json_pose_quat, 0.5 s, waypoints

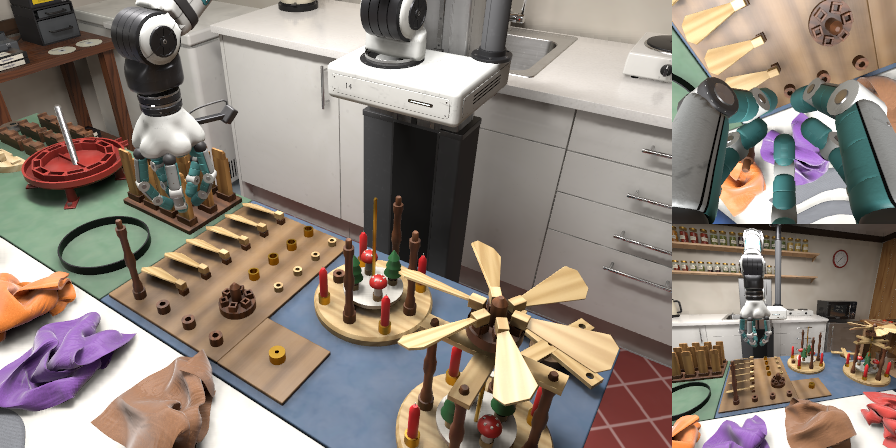R 688 -25 1052, 0 1 -100, 98 20 0, 28, tips 0 -22 147, 21 -7 147, 13 18 147, -13 18 147, -21 -7 146. Base. Camera 1142 616 1509, -66 -49 -57, -58 81 -2
{"arm": {"position": [0.688, -0.025, 1.052], "rotation": [0.004, -0.631, -0.776, -0.003], "gripper": 0.028, "thumb": [0.000, -0.022, 0.147], "index": [0.021, -0.007, 0.147], "middle": [0.013, 0.018, 0.147], "ring": [-0.013, 0.018, 0.147], "little": [-0.021, -0.007, 0.146]}, "base": [0.000, 0.000, 0.000]}

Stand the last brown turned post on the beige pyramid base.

{"arm": {"position": [0.760, -0.109, 1.038], "rotation": [0.000, -0.631, -0.776, 0.002]}}
